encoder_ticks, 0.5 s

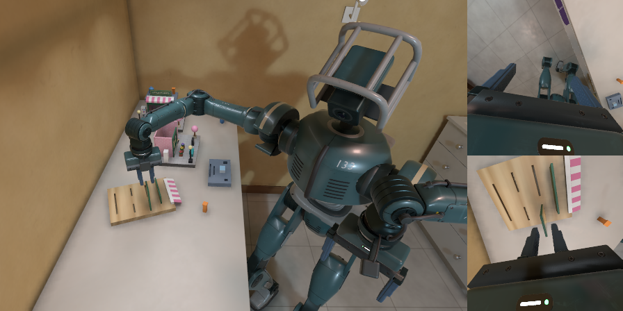R joints 74 81 -69 97 89 -96 130, 406 -468 928, -1 1 -100, -91 41 1, 25. L joints -26 135 51 114 132 -87 52, 360 211 1110, 0 0 -100, 0 -100 0, 110. Torso joints 345. Base. Camera 777 227 1624, -61 -51 -60, -68 72 7
2891,2971,1261,3157,3060,958,3528,25,1750,3581,2630,3340,3548,1058,2640,110,345,0,0,2048

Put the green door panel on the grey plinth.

2868,2976,1251,3160,3049,996,3520,25,1750,3581,2630,3340,3548,1058,2640,110,345,0,0,2048
